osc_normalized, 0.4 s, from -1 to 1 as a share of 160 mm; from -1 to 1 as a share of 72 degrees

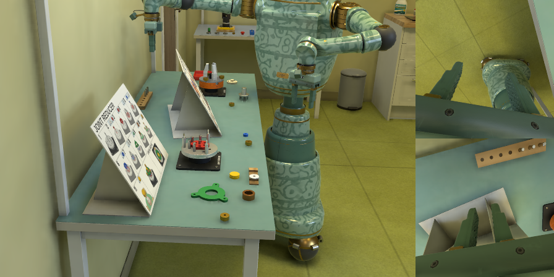R 536 -447 1100, -1 -1 -100, -86 -51 2, 22. L 467 236 965, 0 0 -100, -17 -99 0, 66. Base. Camera 2172 918 1538, -78 -51 -37, -55 83 2

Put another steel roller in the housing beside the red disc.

[-0.209, -0.278, -0.447, -0.013, -0.010, 0.001, 0.61, 0.000, 0.000, 0.000, 0.000, 0.000, 0.000, -0.19, 0.002, 0.001, 0.000]
